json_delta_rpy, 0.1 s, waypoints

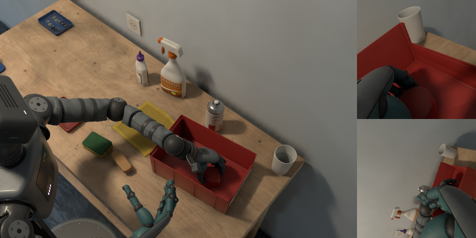R 409 -102 363, -21 97 14, 88 25 -40, 96, tips 15 -12 123, 21 106 124, 4 106 125, -13 107 122, -28 104 102. L 603 81 35, 13 -28 -95, -91 -42 0, 55, tips 15 -11 125, 21 -81 125, 4 -82 125, -12 -76 122, -28 -78 109. Camera 463 -510 1227, 3 58 -82, 100 -5 0

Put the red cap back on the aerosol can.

{"right": {"position": {"x": 0.1, "y": 0.7, "z": 0.1}, "rotation": {"roll": 0.0, "pitch": -0.1, "yaw": 0.0}}, "left": {"position": {"x": 0.0, "y": 0.0, "z": 30.1}, "rotation": {"roll": 0.4, "pitch": 0.2, "yaw": 0.1}, "grip": 0.42, "thumb": {"thumb_x": 1.1, "thumb_y": -27.8, "thumb_z": -5.1}, "index": {"index_x": 0.1, "index_y": 17.4, "index_z": -3.0}, "middle": {"middle_x": 0.1, "middle_y": 10.2, "middle_z": -1.9}, "ring": {"ring_x": 0.5, "ring_y": 2.6, "ring_z": -0.6}, "little": {"little_x": 0.0, "little_y": -0.4, "little_z": 0.0}}}
